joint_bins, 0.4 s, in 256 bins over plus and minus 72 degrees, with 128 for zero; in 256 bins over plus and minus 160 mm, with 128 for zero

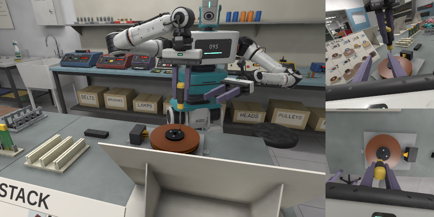R joints 102 54 -82 102 101 -106 -96, 446 -269 227, 2 0 -100, -56 -83 -1, 29. L joints 57 31 -74 116 -143 22 22, 451 -141 210, 35 -92 -16, -94 -34 -10, 52. Torso joints 387. Base. Camera 1046 -474 463, -89 20 -41, 22 97 -1

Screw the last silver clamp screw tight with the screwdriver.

133 127 123 127 129 130 215 38 129 128 128 128 129 129 128 103 126 128 128 128
